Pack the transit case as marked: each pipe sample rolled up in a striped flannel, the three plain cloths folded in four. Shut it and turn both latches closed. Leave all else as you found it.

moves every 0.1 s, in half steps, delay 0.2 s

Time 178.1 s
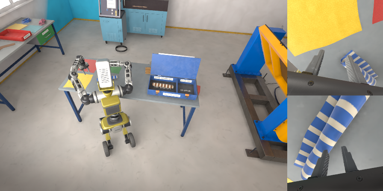C547 R389833637500600500586500449030e459772622 L330815638517598497568490573050e321768568

hold
R500502500
hold
R500504500
hold
R499504502
R498504506
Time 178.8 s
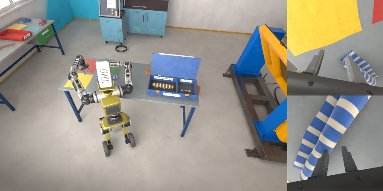C547 R389833637500600500586500449030e460772623 L330815638517598497568490573050e321768568

R497504510
R497506513
R497506513
R497506513
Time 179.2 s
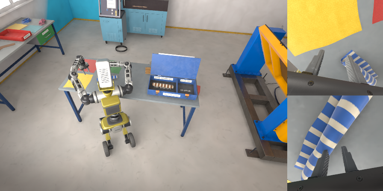C547 R389833639500600500586500449030e459772623 L330815638517598497568490573050e321768568

R497506513
R497506510
R497506510
R498504512
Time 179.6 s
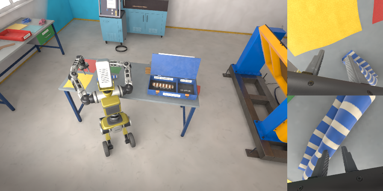C547 R388834641500600500586500449030e457773623 L330815638517598497568490573050e321768568

R497504513
R497506513
R498506512
R498506512
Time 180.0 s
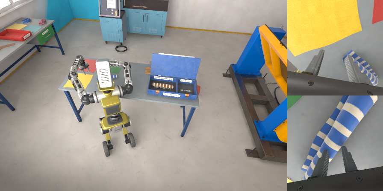C547 R387833644500600500586500449030e456774623 L330815638517598497568490573050e321768568

R498506512
R497506513
R497506513
R497506513
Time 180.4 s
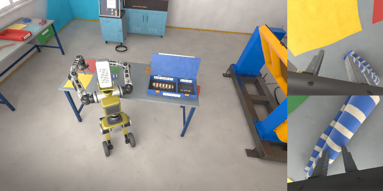C547 R387834647500600500586500449030e455774623 L330815638517598497568490573050e321768567

R498506512
R497508513
R497506513
R497506513
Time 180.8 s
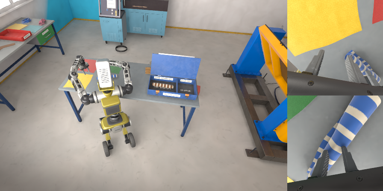C547 R386834649500600500586500449030e453775623 L331815638517598497568490573050e321768568

R497508513
R497508513
R496506515
R496506515
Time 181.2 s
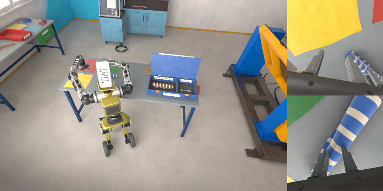C547 R385833652500600500586500449030e451776623 L331815638517598497568490573050e321768568

R497508513
R497506513
R497506513
R497506513
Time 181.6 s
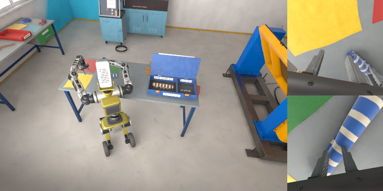C547 R385833654500600500586500449030e449777622 L330815638517598497568490573050e321768568

R497506513
R497506513
R497506510
hold
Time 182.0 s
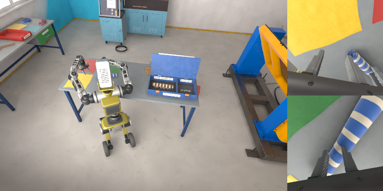C547 R384833657500600500586500449030e447778622 L330815638517598497568490573050e321768568

hold
hold
R500502500
hold
R500500500
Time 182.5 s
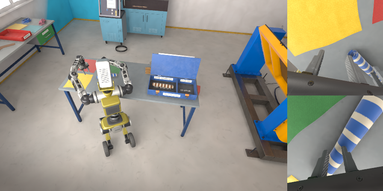C547 R384833657500600500586499449030e446778622 L330815638517598497568490573050e321768568

R502496501
R500492503
R500488500502502501508
R500488497502514501500
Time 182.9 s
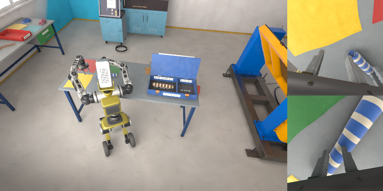C547 R384832658500600500586500449030e446777622 L330815638517598497568490573050e321768568

R501492496500528500509
R501498493500532500500
R502498491500534500506
R504496493500534500500
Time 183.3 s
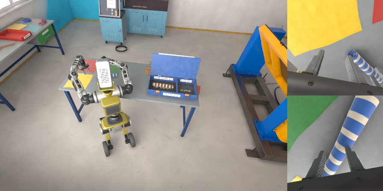C547 R384831657500600500576500435045e447776622 L330815638517598497568490573050e321768568

R502496494500534500507
R502498494500534500500
R502498494500534500506
R502496494500534500500
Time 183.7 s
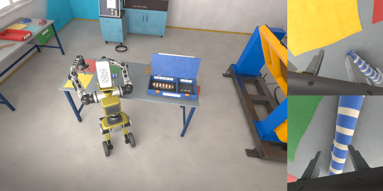C547 R384830655500600500557500418058e449774622 L330815638517598497568490573050e321768568

R501496493500532500507
R502498491500532500500
R504498493500532500500
R501498496500520500500
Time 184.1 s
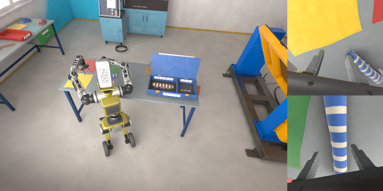C547 R385829653500600501534501406071e450773621 L330815638517598497568490573050e321768568

hold
hold
hold
R500516500
R501532498
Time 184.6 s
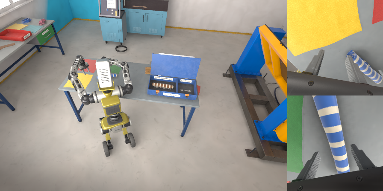C547 R385829653500600501525501403071e450772621 L330815638517598497568490573050e321768568

R503538497499500502500
R503538497499500502497
R503536497
R503534497
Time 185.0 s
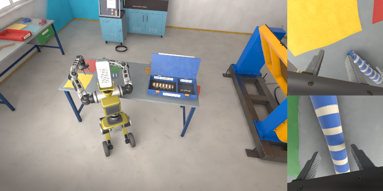C547 R385835652499600500525500403070e451775623 L330815638517598497568490573050e321768568

R501522498
hold
hold
hold
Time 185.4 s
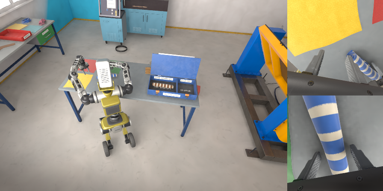C547 R386841652499600500525500403068e451777623 L330815638517598497568490573050e321768568

R500500500500500500495
hold
R500500500500500500495
hold
R500500500500500500495
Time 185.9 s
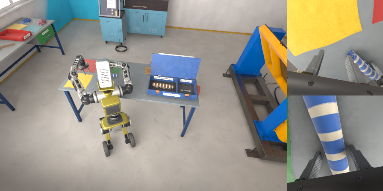C547 R386841652500600500525500403058e451777623 L330815638517598497568490573050e321768568

hold
R500500500500500500495
hold
R500500500500500500495
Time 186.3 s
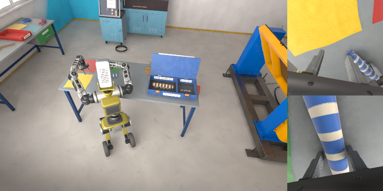C547 R386841652499600500525500403048e451777623 L330815638517598497568490573050e321768568

hold
R500500500500500500495
hold
R500500500500500500495
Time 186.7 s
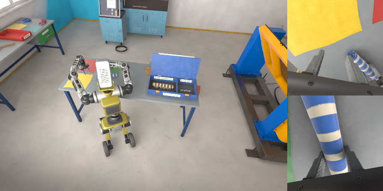C547 R386841652500600500525500403038e451777623 L330815638517598497568490573050e321768568

hold
R500500500500500500495
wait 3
R500496500 L500496500
R500484500e498482499 L500486500e500484500
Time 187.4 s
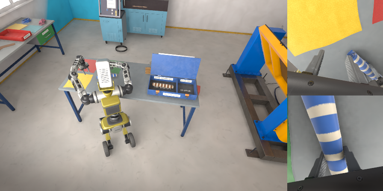C547 R386841652500600500525500403037e451777623 L330815638517598497568490573050e321768568

R500468500e498464499 L500470500e500468500
R500452500e498456499 L501456498e502458501
R500446500e501456498 L500450500e504458501
R500452500e500458500 L500456500e502460501
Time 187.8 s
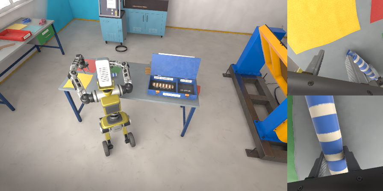C547 R386835652500600500525500403037e451771623 L330809638517598497568490573050e321762567

R500458500e500458500 L500458500e500460500
R500458500e500458500 L500460500e500460500
R500458500e500458500 L500460500e500460500
R500458500e500460500 L500462500e500460500
